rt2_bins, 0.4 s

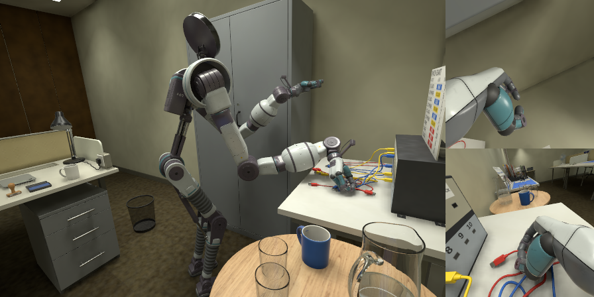R 535 -642 791, 18 -64 -75, -97 -23 -3, 0, tips 25 50 132, 28 63 135, 9 56 78. L 754 -246 1279, 49 -85 18, -87 -50 0, 7, tips 24 -39 133, 26 -78 135, 9 -54 93. Base. Camera -328 -1248 1251, 37 90 -24, 92 -40 -7

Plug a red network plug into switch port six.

0 112 130 125 128 128 128 255 127 123 131 127 133 132 128 128 130 128 128 128 128 128 128 242 128 128 128 128 128 128 128 128 128 128 128 128
